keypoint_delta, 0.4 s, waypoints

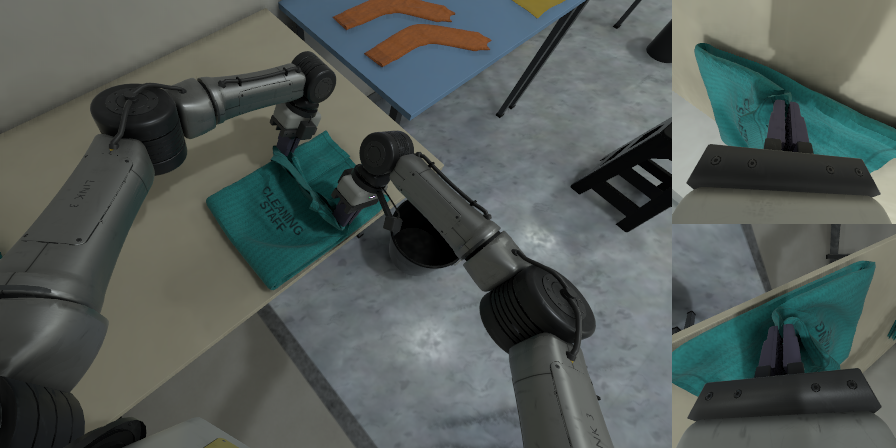R 16 588 277, -43 85 -32, -68 -53 -51, 4. L -119 589 458, -42 85 -32, 68 53 51, 4. Base. Head 26 66. Camera 653, 0 92 40, 100 0 0

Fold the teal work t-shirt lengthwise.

R524521516488492492495495497 L524521516487492492494495498 B500500500 E500500
